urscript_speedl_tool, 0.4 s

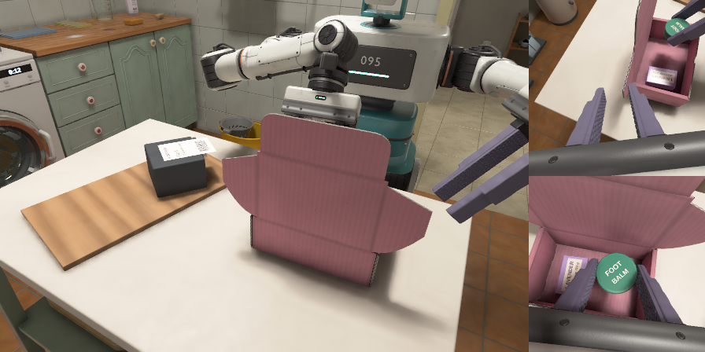R 74 351 527, -21 82 -53, -93 0 37, 57. L 244 268 372, -64 77 0, 0 0 100, 35. Base. Camera 469, 1 53 85, 100 -2 0

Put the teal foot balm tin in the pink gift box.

speedl(in_tool([-0.015, -0.001, 0.026, 0.00, 0.00, -0.01]), a=5) # right
rq_move(150) # right
speedl(in_tool([0.000, 0.000, 0.000, 0.00, 0.00, 0.00]), a=5) # left
rq_move(186) # left
set_base([0.000, 0.000, 0.000])
